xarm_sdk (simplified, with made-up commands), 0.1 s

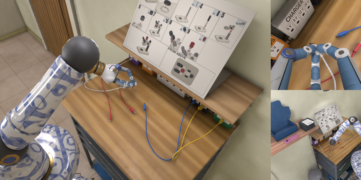R 544 189 947, 75 -37 -55, -65 -33 -68, 3, tips 0 -8 145, 9 5 145, -10 5 146. Camera 259 -422 1655, 30 60 -75, 90 -44 0
arm.set_servo_cartesian([543.7, 189.5, 946.5, -128.7, -29.0, -94.7])
arm.set_gripper_position(19)
arm.move_thumb(0.0, -8.2, 144.8)
arm.move_index(8.7, 4.5, 145.5)
arm.move_middle(-9.7, 4.7, 145.6)

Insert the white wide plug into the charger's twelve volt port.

arm.set_servo_cartesian([551.7, 182.8, 954.0, -128.2, -37.8, -90.9])
arm.set_gripper_position(131)
arm.move_thumb(-1.0, 10.9, 132.8)
arm.move_index(-20.2, -8.8, 122.5)
arm.move_middle(21.3, -9.3, 120.7)
